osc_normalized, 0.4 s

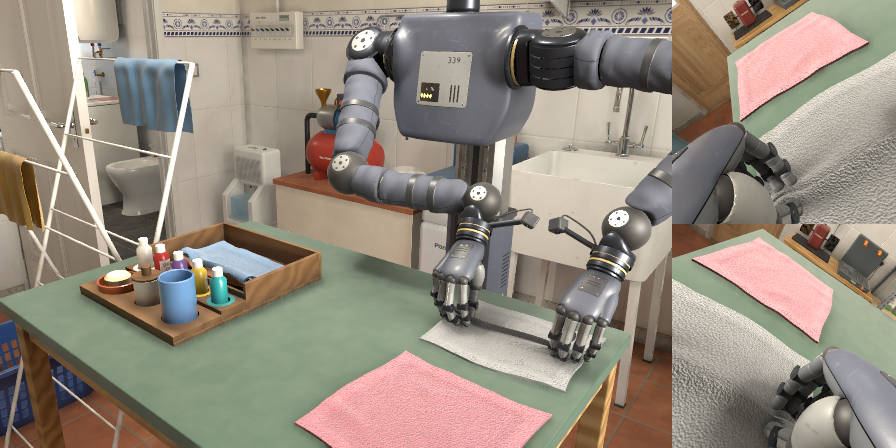R 368 215 17, 5 14 -99, 100 -1 5, 14, tips 16 33 123, 21 59 125, 4 64 125, -12 60 123, -28 58 110. L 369 387 18, 4 -14 -99, -100 2 -4, 12, tips 15 -33 124, 21 -59 125, 4 -61 125, -13 -56 122, -28 -56 109. Base. Camera 1237 634 507, -73 -61 -32, -64 77 -1

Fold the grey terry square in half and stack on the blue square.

[-0.001, 0.000, 0.010, 0.000, 0.000, 0.000, 1.00, 0.018, 0.191, -0.080, -0.007, -0.104, -0.042, 0.005, -0.052, -0.019, 0.002, -0.028, -0.014, 0.000, 0.000, 0.000, 0.003, -0.002, 0.010, 0.000, 0.000, 0.000, 1.00, 0.022, -0.193, -0.083, -0.006, 0.105, -0.045, 0.003, 0.053, -0.023, 0.000, 0.000, 0.000, 0.000, 0.000, 0.000, 0.000, 0.000, 0.000]
